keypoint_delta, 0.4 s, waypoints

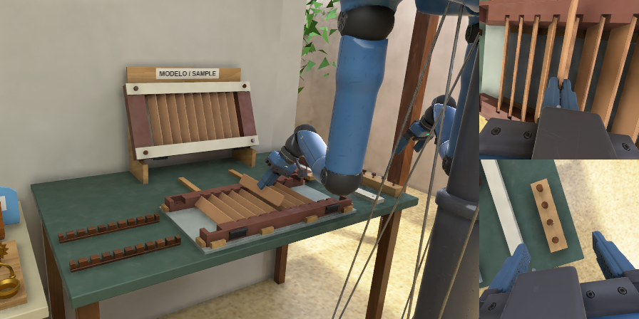R 675 377 1466, -22 85 47, 90 0 43, 94. L 104 474 1246, -56 83 6, 74 47 48, 6. Base. Camera 558, 2 30 96, 100 -5 0

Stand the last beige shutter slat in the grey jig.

R500500500500500500500500500 L634514587466477478478476486 B500500500
